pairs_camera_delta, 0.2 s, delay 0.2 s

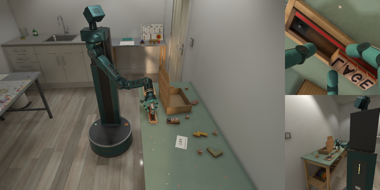R 78 129 1398, 13 91 40, -14 -39 91, 49, tips 0 -36 152, 27 16 152, -27 15 152. Base. Camera 929, -1 -83 -55

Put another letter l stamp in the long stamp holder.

position x=+4 y=-35 z=-8 rotation rx=-2.4 ry=-2.8 rz=-2.5 grip=+7 thumb thumb_x=+0 thumb_y=+0 thumb_z=+0 index index_x=+4 index_y=+2 index_z=+0 middle middle_x=-4 middle_y=+2 middle_z=+0 | base forward=+0 left=+0 turn_left=+0.0
